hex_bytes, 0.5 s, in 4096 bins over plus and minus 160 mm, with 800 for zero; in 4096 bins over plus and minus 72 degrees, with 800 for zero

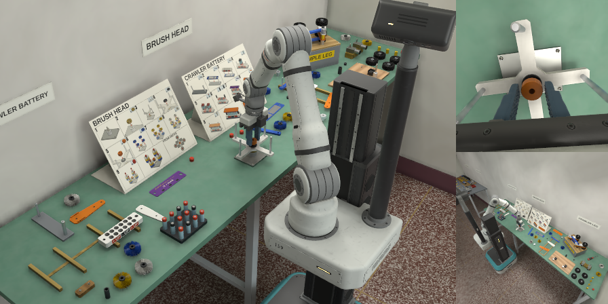R 94 1163 1721, 0 100 0, 65 0 76, 36. Base. Camera 1239, 0 58 82, 100 0 0

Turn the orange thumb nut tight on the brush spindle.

8007FD7FA810804162AC1800800800
